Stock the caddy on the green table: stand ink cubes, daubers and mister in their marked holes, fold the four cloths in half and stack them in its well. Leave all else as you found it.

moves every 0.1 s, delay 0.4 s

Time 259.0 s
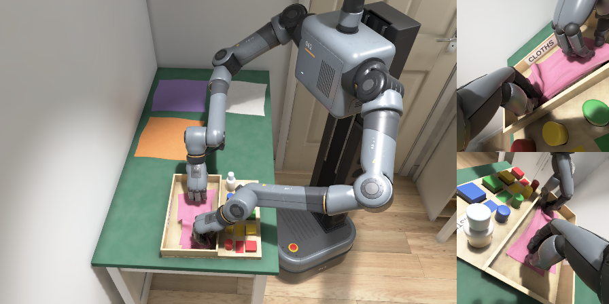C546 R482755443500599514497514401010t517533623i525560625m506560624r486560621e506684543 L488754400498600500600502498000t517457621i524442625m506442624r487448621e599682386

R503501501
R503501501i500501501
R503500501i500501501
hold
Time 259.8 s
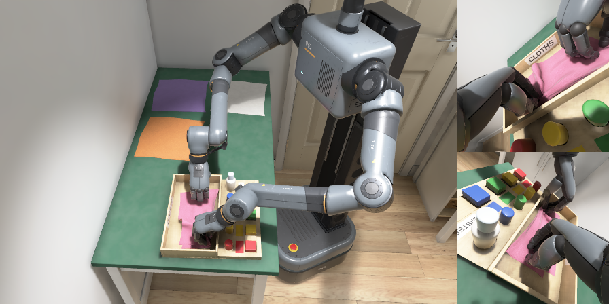C546 R484755444500599514497514401010t517533623i525560625m506560624r486560621e506685545 L488754400498600500600502498000t517457621i524442625m506442624r487448621e599682386

R500498500500502500500i500502500m500501500r500501500
R500495500499505500500t500498500i500504500m500502500r500502500 L499499500
R499492500499507500500 L498498500t503482492i499516494m500508497r500499500
R498489500498510500500t500497500m500503500r500503500 L498498500t501496499i499507498m500503499r500496500
R497489500498513501500t500497500i500501500m500503500r500503500 L498498500t500507502i500500499m500499500r499494500
R494490501498515501500t500497500i500501500m500503500r500503500 L498498500t500509503i500498500r499494500
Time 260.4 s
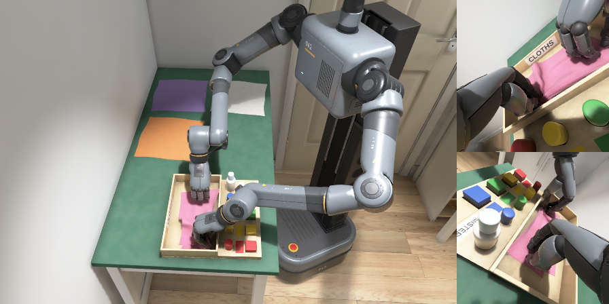C546 R485755444501599515496515401010t517533623i525561625m506560624r486560621e506685545 L488754400498600500600502498000t517457621i524442625m506442624r487448621e599682386

R492490500498516501500t500496500i500503500m500504500r500504500 L498498500t500510503m500498500
R490492499499517501500r500502500 Lt500505501r500498500
R490493499499518501500t500496500i500504500m500504500r500504500 L499499500t500501500r500499500
R489493499499518501500t500498500m500502500r500502500 L499499500r500499500
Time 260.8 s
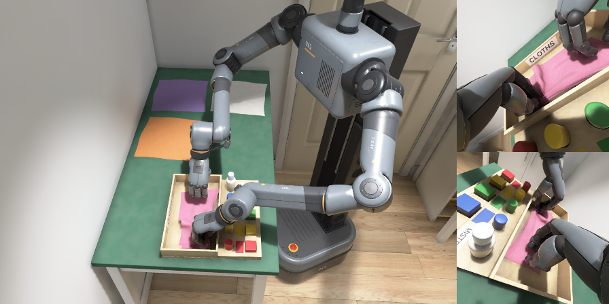C546 R484751444502599512481512403017t517530623i525564625m506563624r486564621e506686548 L487753400498600500600502498000t517458622i524443625m506442625r487445621e599681386

R490493499499518501500t500495500i500505500m500505500r500505500 L499498501
R490494499499518501500t500498500i500502500m500502500r500502500 Lt500501500i500499500r500499500
R489493499498518501500t500494500i500505500m500505500r500505500e502502496 L499499500
R489493500498518501500t500498500i500502500m500502500r500502500 L499499500t500502500i500498500m500498500r500498500
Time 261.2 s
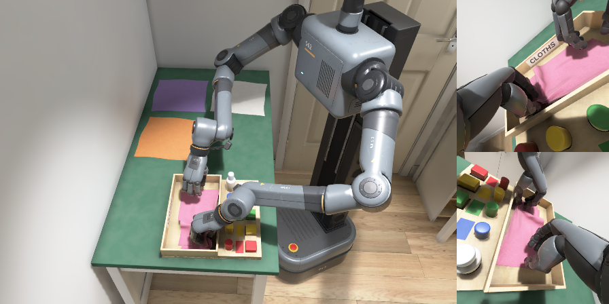C546 R480747443503600509456509410024t517526623i525567625m506567624r486567621e508689549 L487753400498600500600502498010t517467624i525441625m506440625r486441621e598681386

R490494499499517501500t500494500i501506500m500506500r499506500 L498498500
R489495499499517501500t500498500i500502500m500502500r500502500 L497497500i500498500m500498500r500498500
R487496500499518501500t500494500i501506500m500506500r499506500 L496497500500500499500t500501500
R487498500499518502500t500498500i500501500m500502500r500502500 L495498501
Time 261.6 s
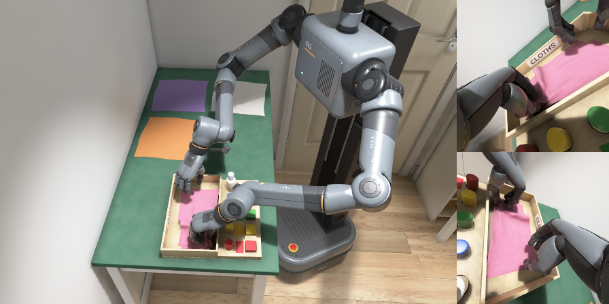C546 R475744443504600506433507426032t517522623i526571625m506571624r485571621e509690547 L486752400498600500600502498011t517467624i525440625m506440625r486440621e598681386

R485501500500517502500t500493500i501506500m500506500r499506500 L493498501500500498500
R484502499500517502500t500498500i500502500m500501500r500502500 L492498501500500497500m500499500
R484502499500517502500t500493500i501507500m500506500r499506500 L491499500500500496500
R485501499499517502500t500498500i500502500m500502500r500502500 L491500500500500496500
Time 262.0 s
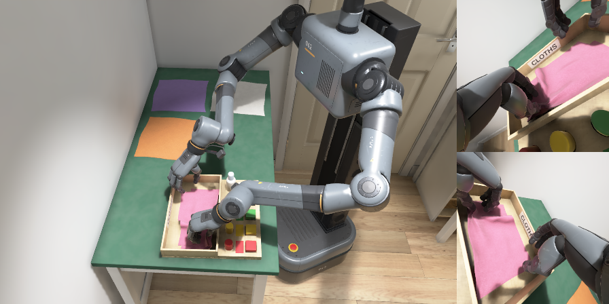C546 R470742443504600502416504446042t517518623i526576625m506576624r485576621e511692543 L485751400499600500600501498014t516468624i525438625m506438625r486438621e596681386

R485501499499517503500t500493500i501506500m500507500r499506500 L491499500500500497500
R485503500500517503500t500498500i500501500m500502500r500502500 L492499500499500497500
R487505500500516502500t500493500i501506500m500506500r499507500e502495481 L493500501500500497500
R489507499500514502500 L493501500500500497500
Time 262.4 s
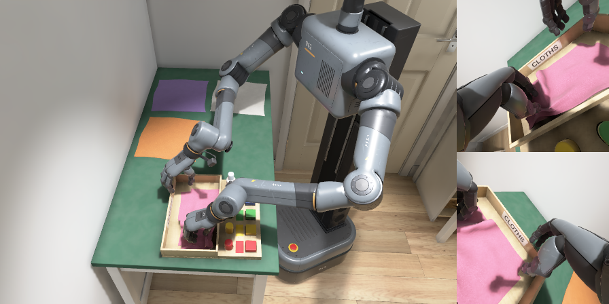C546 R463743442501600501405502470051t517513623i527581625m506581625r484581621e512693537 L482751401503600500600497498015t516469624i525438625m506437625r486437621e592680387

R492513500500508501500m500504500 L494503500500500497500
R495518500500502501500 L494504500500500497500
R498519500 L496504500500500497500
R499516500 L497503501
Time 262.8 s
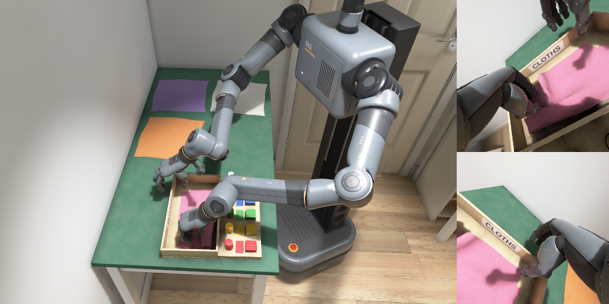C546 R457744442498600501400498495062t517508624i527586625m506586625r484586621e514691529 L479750401508600500600492498015t516469624i525438625m506437625r486437621e586680389

R500512500 L499502500499500499500
R500508500 L500502500
R500504501
hold
